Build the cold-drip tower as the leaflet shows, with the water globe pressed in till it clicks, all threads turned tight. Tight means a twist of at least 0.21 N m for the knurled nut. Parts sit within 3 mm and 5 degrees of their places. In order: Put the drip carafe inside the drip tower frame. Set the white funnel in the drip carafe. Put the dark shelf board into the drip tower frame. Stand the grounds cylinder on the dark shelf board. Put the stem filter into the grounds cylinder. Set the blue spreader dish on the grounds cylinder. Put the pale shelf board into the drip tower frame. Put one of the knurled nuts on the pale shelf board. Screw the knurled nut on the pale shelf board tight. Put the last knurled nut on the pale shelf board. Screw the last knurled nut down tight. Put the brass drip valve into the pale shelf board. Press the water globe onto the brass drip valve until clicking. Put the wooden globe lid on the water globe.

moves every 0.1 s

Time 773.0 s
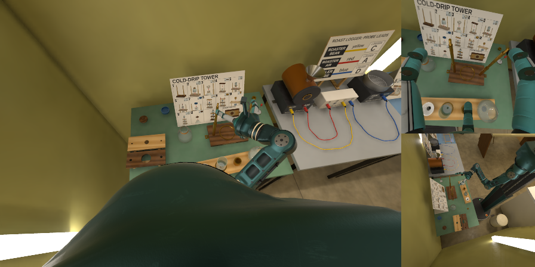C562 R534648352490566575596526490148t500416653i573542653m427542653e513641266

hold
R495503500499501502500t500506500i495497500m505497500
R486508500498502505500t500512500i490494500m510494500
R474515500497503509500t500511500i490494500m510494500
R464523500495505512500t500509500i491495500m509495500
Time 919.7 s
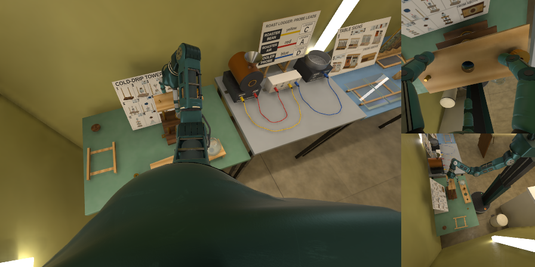C562 R472651383500600499589499455125t500427653i558533654m437536653e491616313

R516502516i507504498
R521500503i508505498
R521499491i508505498
R517499481i507504498
R510499476i502501499
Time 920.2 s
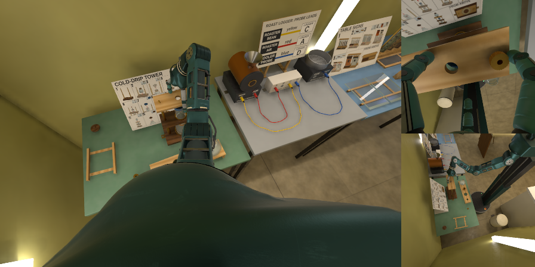C562 R479651380500600499590500456133t500427653i568539651m437536653e494617312

R497499479i499499500
R487500486i497498501
R481501499i496498501
R481501511i496498501
R486500520i496498501
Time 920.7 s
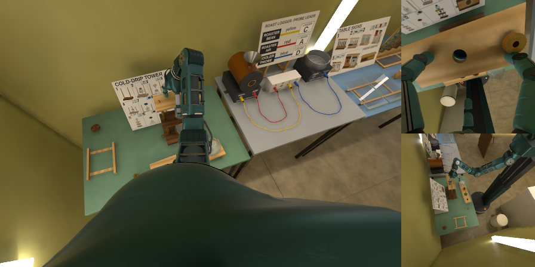C562 R473651377501600498588498452130t500427653i564537652m437536653e491620310

R489500528i496498501
R499502529
R512503522i507504499
R521501506i509505499
R522498490i507504499
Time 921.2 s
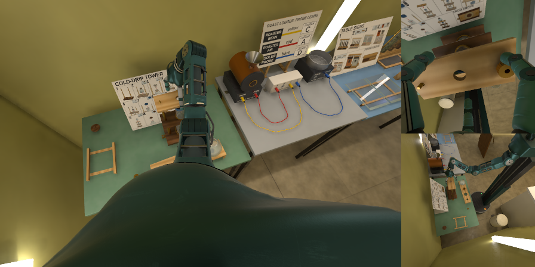C562 R477651383500600499590500456129t500427653i563536653m437536653e493614313

R517498479
R509499476500500500500
R495500480i498499500
R485501487i497498500
R481501499
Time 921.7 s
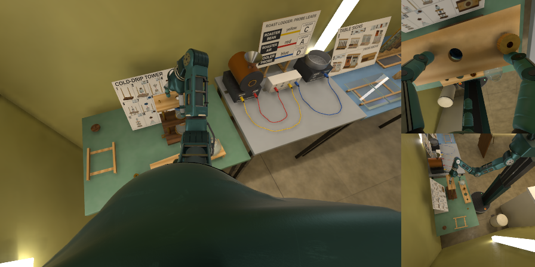C562 R476651375500600500590500456131t500427653i565537652m437536653e494621308

R482500511
R487499520
R493500525
R505502524i506503499
R515502517i508504499
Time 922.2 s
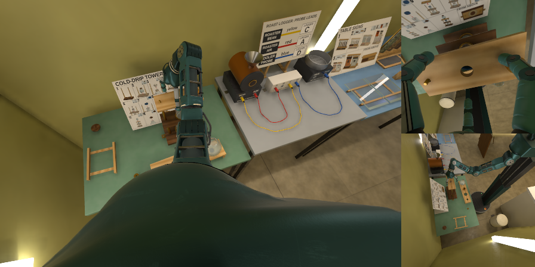C562 R473651384500600499590500456125t500427653i558533653m437536653e492615313

R521500503i509505499
R521499491i509505498
R518499481i507504498
R510499477
R496500480i498499500
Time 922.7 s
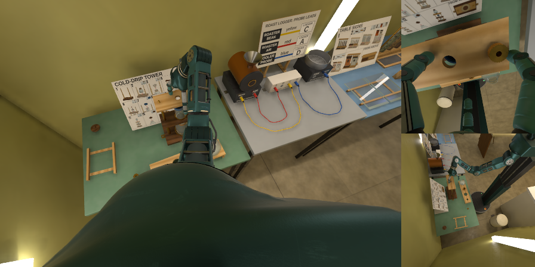C562 R479651378499600500590500456133t500427653i568539651m437536653e494619311

R486501486i496498501
R481501499i496498501
R481500511i497498501
R486499520i497498501
R489500528i497498501
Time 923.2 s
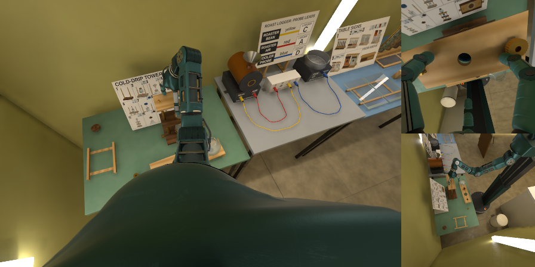C562 R471651380500600499589500454125t500427653i557533654m437536653e490619312

R501502527i504502499
R514503519i507504498
R522501504i508505498
R521498490
R516498480i505503499
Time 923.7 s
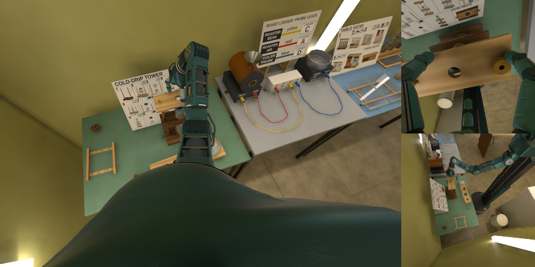C562 R478652383500600499590500457131t500427653i566538652m437536653e494615312

R508498476
R496500480
R486501487i497498501
R481501499
R481500510i497498501
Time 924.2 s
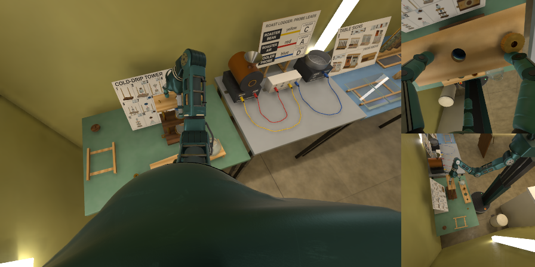C562 R475651375500600498589499454131t500427653i566538652m437536653e492621308

R485499520i497498501
R489500528i498499500
R503502526i504502499
R514502518i507504498
R521500503i508505498
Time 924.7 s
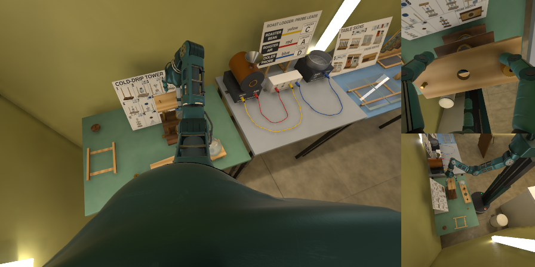C562 R475652384500600499590499456127t500427653i560535653m437536653e493614313

R521498490i507504498
R517498481
R508498477
R495500480
R486501486i498499501
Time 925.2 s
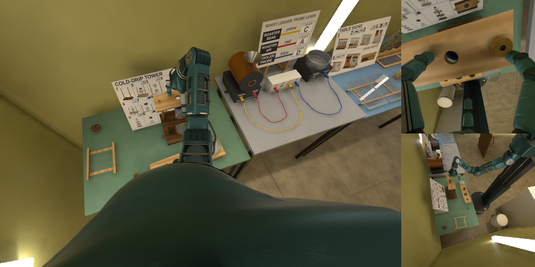C562 R478651376500600500590500456132t500427653i567539651m437536653e494620309

R481501499i497498501
R481501510
R485499520i495497502
R488499528
R494501532i496498501
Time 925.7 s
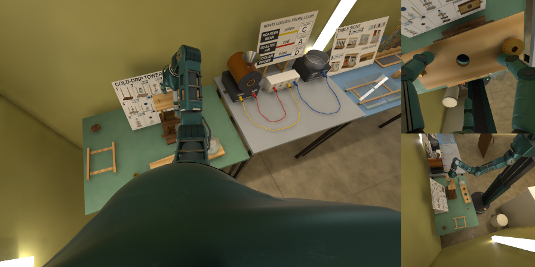C562 R471650383500600499588500453123t500427653i555532654m437536653e489618314

R506504528
R519504510i509505498
R523499493i510506498
R517496488
Ri503502499
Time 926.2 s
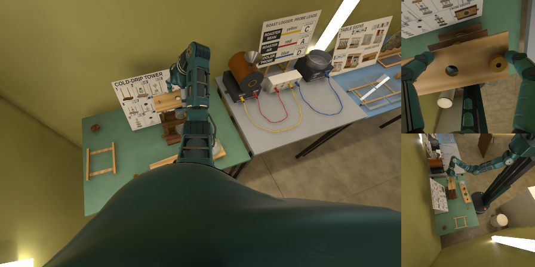C562 R478651382499600499590500456132t500427653i566538652m437536653e493615313

hold
R496502502i498499501
R498502501i497498501
R502501492
R504500482i495497501
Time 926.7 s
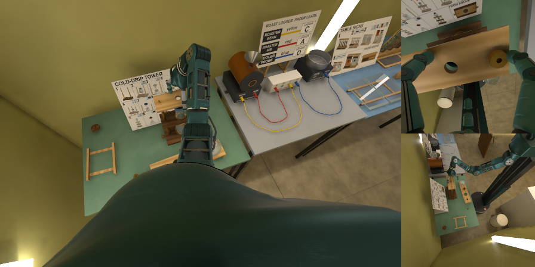C562 R479651381500600499590500456133t500427653i568539652m437536653e495617311

R497499480i494496501
R486499484i493496501
R480500498i497498501
R480501511i501500500
R487500520
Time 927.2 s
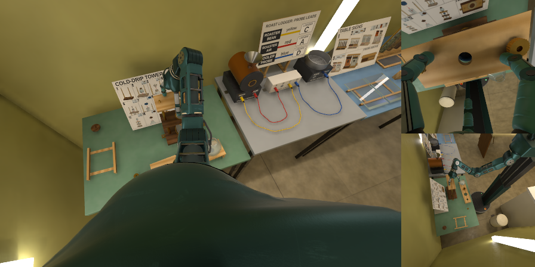C562 R472651378500600499590500456127t500427653i560535653m437536653e492620310

R496501523
R507500520i505503499
R516500514i507504499
R520500502
R519500491i506504499
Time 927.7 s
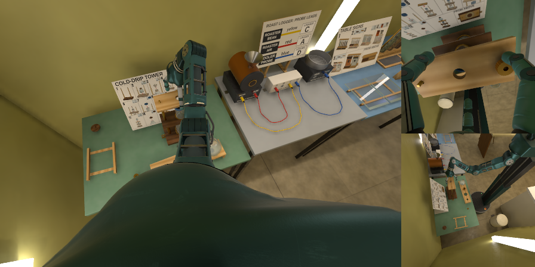C562 R477651384500600500590500457131t500427653i565538653m437536653e493614314

R516500481
R509499477
R497499479i498499500
R487500485i497498500
R481501498i497498501
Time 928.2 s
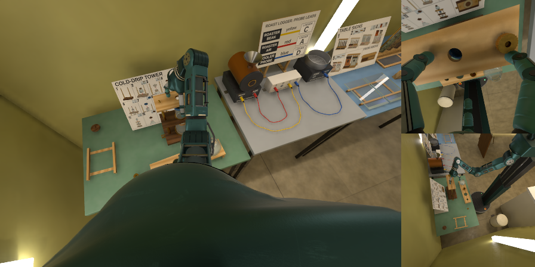C562 R476651375500600500590500456132t500427653i566538652m437536653e493621308

R480501510i497498501
R485500520i497498501
R490500528
R504502526
R515502518i506503499
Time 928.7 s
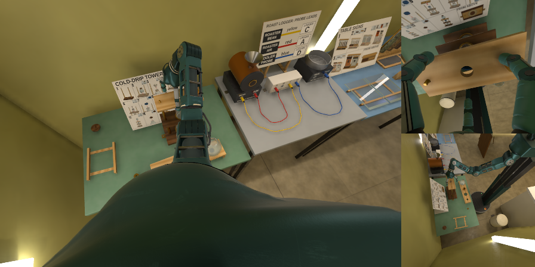C562 R472651383500600499590499456126t500427653i558534654m437536653e492615313

R521500503i506504499
R520498489i505503499
R515498480i503502499
R507499477
R495500480i497498500
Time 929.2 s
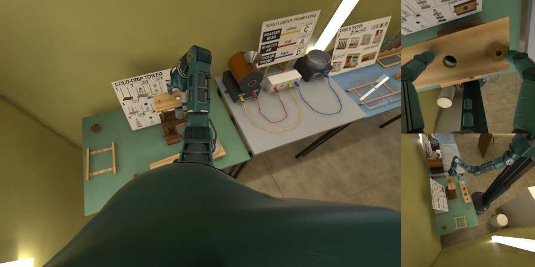C562 R479651378500600500590500456132t500427653i567539652m437536653e494619310

R486501486
R482501498i498499501
R481500510i497499501
R486499520
R491500528
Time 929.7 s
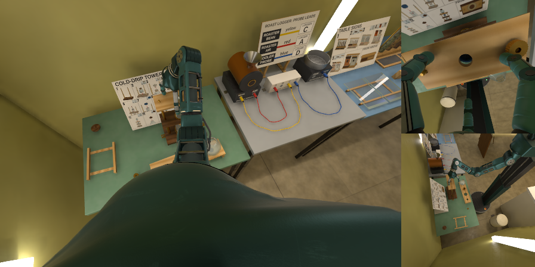C562 R471651380500600499589500455126t500427653i558534654m437536653e490619312

R503502525
R514502518i507504499
R521500503i507504499
R520497491i505503499
R515493491
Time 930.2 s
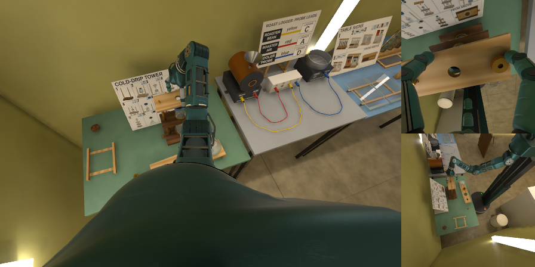C562 R478651383500600499590500457132t500427653i567539652m437536653e493615313

R508488498
R503486502i498499500
R500488502i497499500
R500493501
hold
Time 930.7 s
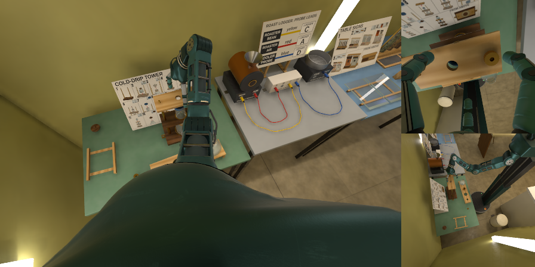C562 R480645383500600499590500456130t500427653i564537652m437536653e495613315

hold
hold
R502500502500497500500t500502500i497498500m502499500
R504501504500494500500t500508500i492495500m506496500
R508501506500490500500t500511500i489494500m510494500
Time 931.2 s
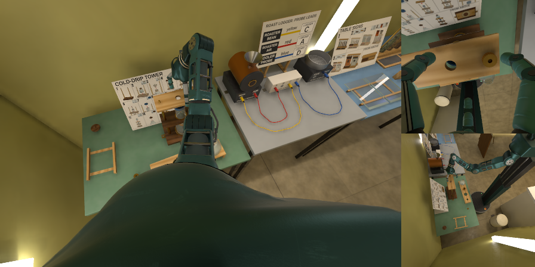C562 R481646384500600499593500462120t500432653i559534652m440534653e496612316

R511500507500486500500t500510500i489494500m510494500
R512500507500484500500t500506500i489494501m510494500
R512501508500484500500t500504500i489494501m510494500
R512501508500483500500t500505500i489494500m510494500
R511501508500483500500t500507500i490494500m510494500
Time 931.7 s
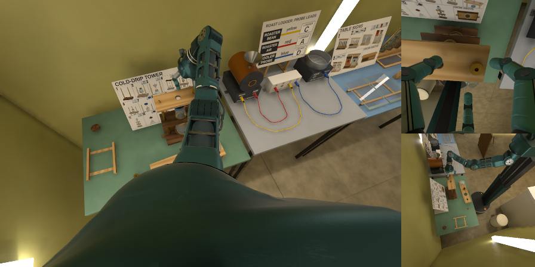C562 R488646389500600499600500492089t500442653i543525653m456526653e500602322

R511503507500485500500t500508500i490494500m510494500
R509507506500488500500t500509500i490494500m510494500
R505511503500493500500t500509500i489494500m511494500
R502512501t500512500i489494500m511494500
R500508501t500512500i489494500m511494500
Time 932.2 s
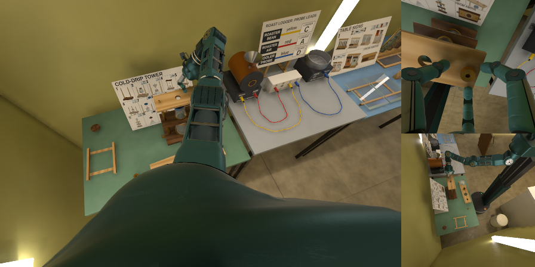C562 R491651390500600499600500507056t500457653i528516653m471517653e502594327

R500503501t500512500i489493500m511494500
Rt500513500i489493500m511493500
Rt500513500i493496500m511494500
Rt500513499i494497499m506497499
Rt500513499i496498499
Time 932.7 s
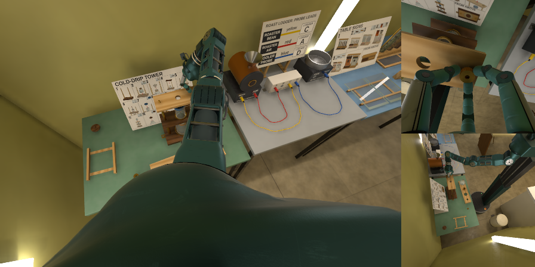C562 R491651391500600499600500507025t500477652i517510653m483510653e502593327

Rt500502499i493496497m507496497
Rt500510494i480489488m520488488
Rt500520487i467481475m533481475
Rt500527483i462478467m539478467
Ri463479468
Rt500525485i464479469
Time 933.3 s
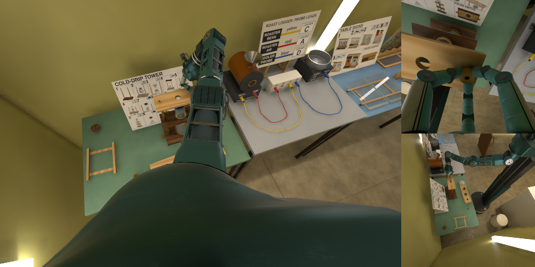C562 R491652391500600499600500507020t500480650i514508652m484509652e502593326

hold
hold
R499498499500506500500
R499498499500514500500
R499498499501517501500
R499498499501517501500
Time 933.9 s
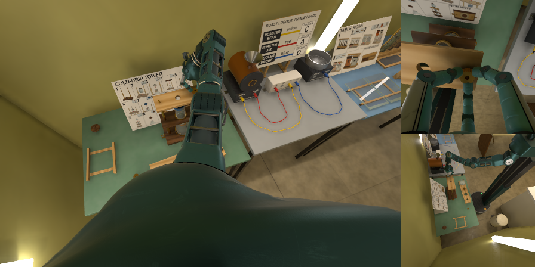C562 R491652390501600499600499494020t500481650i514508652m484509652e501599323

R499498499500517500500
R499498499500517500500
R499498499501517500500
R499498499501517500500
R499498500501513500500
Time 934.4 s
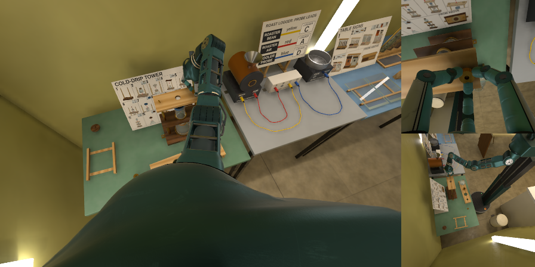C562 R491652390501600499592499461020t500480650i514508652m484509652e501607319

R498498500500509500500
R498498500500507500500
R498498500501506501500
R498498501501506501500
R497498501501507500500i464481469m536479469
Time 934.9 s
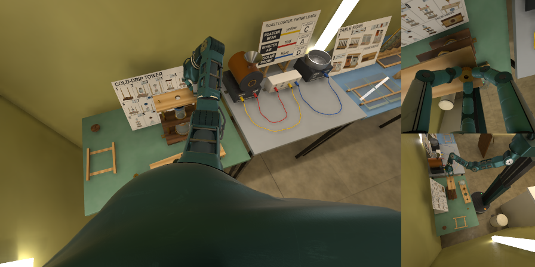C562 R491652390500600500587500451019t500479650i514508652m486508652e500609318

R497498502500511500500
R497498502500514500500
R497498502501513500500
R497498503501509500500
R499500500500500500500
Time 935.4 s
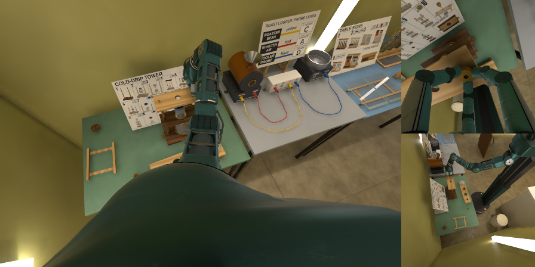C562 R491652390500600499576499435019t500478651i513508651m486508652e499612316

hold
Ri466480471m534480471
hold
Rm533479470
Rt500527485i468481473m532480472
Rt500513494i483490489m517489489
Rt500499500i499500500m501500500
Ri501500500m499500500
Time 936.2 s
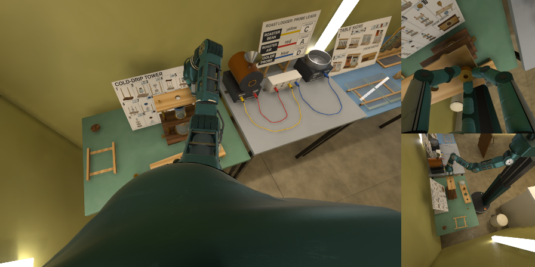C562 R491652390500600499578499437020t500477651i514508651m486508652e499612316

Rt500499500i501501500m499501500
Rt500499499i501501499m499501499
Rt500497500i502501499m498501499
Rt500494501i508505500m492505500
Ri509505500m490506500
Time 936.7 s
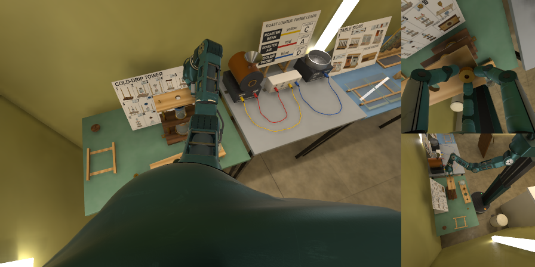C562 R491652390500600499577499437033t500472651i520511652m480511652e499612316

Rt500498501i507504501m493504501
Rt500501501i503502501
Rt500502501i500500501
Rm501500500
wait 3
Rt500494500i505503500m495503500
R500499500t500492500i507504500m493504500
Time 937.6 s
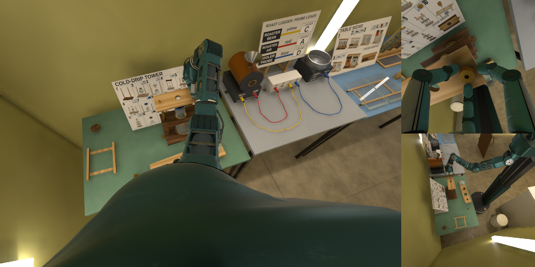C562 R491652390500600499577499437041t500471653i525514653m475514652e500612316

R500498500i507504500
R500496500
R500490500
R499481499
R496469494503498500500
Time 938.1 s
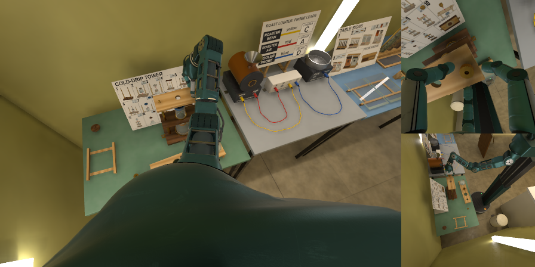C562 R491647390500600499577499437056t500464653i531518653m469518653e500611317

R491463487507496500500
R484475475512494501500
R476493464514492501500
R472510458515492501500
R471519458515492502500
